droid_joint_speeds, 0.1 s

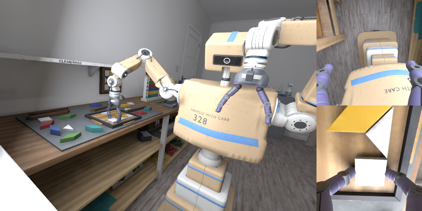R joints 23 132 -42 119 -54 26 14, 191 -572 814, 0 0 -100, -2 100 0, 50, tips 0 -32 146, 0 35 146. L joints 162 13 -91 110 -74 65 -74, 228 97 1032, 0 0 -100, -1 -100 0, 126, tips 0 75 146, 0 -74 147. Torso joints 319. Base. Camera 779 104 1145, -83 -51 -24, -54 83 11

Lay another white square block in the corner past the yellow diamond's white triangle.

[0.04, 0.04, -0.02, 0.02, -0.01, 0.03, -0.02, 0.61, 0.000, -0.020, 0.000, 0.000, 0.030, 0.000, 0.00, 0.00, 0.00, 0.00, 0.00, 0.00, 0.00, 0.00, 0.000, 0.000, 0.000, 0.000, 0.000, 0.000, 0.000, 0.000, 0.000, 0.00]
